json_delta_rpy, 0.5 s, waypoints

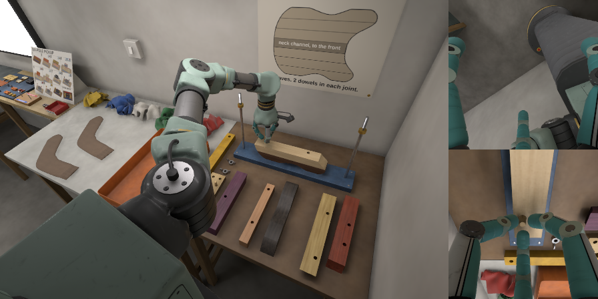R 199 -746 115, 0 0 -100, 36 93 0, 15, tips 0 -15 146, 14 8 146, -14 8 146. L 340 176 532, 0 0 -100, 0 -100 0, 142, tips 0 82 147, 71 -41 147, -71 -41 147. Base. Camera -165 -105 787, 49 -52 -70, -80 -59 -11

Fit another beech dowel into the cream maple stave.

{"right": {"position": {"x": 30.9, "y": 88.9, "z": 18.9}, "grip": 0.14, "thumb": {"thumb_x": 0.0, "thumb_y": -2.2, "thumb_z": 0.8}, "index": {"index_x": 1.5, "index_y": 0.9, "index_z": 0.6}, "middle": {"middle_x": -2.3, "middle_y": 1.6, "middle_z": 0.9}}, "left": {"position": {"x": 0.1, "y": 1.0, "z": -0.1}, "rotation": {"roll": -0.1, "pitch": -0.1, "yaw": 0.0}}}
